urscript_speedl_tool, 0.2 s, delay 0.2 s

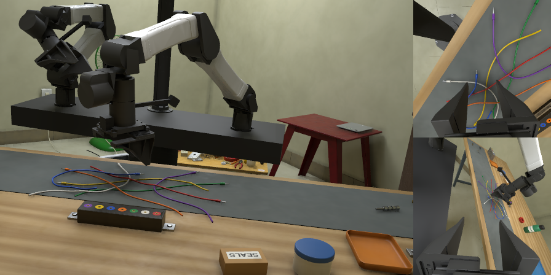R -344 178 1259, 61 55 -57, -34 -47 -81, 75. L -128 341 974, 6 100 5, 63 0 -78, 60. Camera 396, 2 28 96, 100 -9 0

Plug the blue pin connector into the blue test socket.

speedl(in_tool([0.000, 0.000, 0.000, 0.00, 0.00, 0.00]), a=5) # right
rq_move(0) # right
speedl(in_tool([-0.003, -0.004, 0.015, -0.05, 0.10, 0.28]), a=5) # left
rq_move(51) # left
